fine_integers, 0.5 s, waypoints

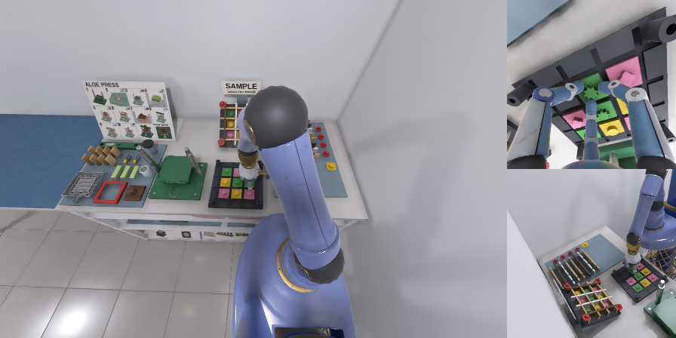R 392 179 39, 0 -1 -100, -57 82 -1, 28, tips 0 -22 147, 18 11 146, -20 11 147. Base. Head 1 57. Camera 10 153 735, 54 1 -84, 2 -100 0
39160,17914,3923,9449,-29959,117,2771,0,-2205,14667,1751,1056,14609,-2028,1100,14735,0,0,0,244,9944

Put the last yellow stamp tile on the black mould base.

39167,17826,4499,9449,-29959,117,3271,0,-2397,14661,2051,1256,14609,-2128,1200,14635,11,-14,0,237,9940
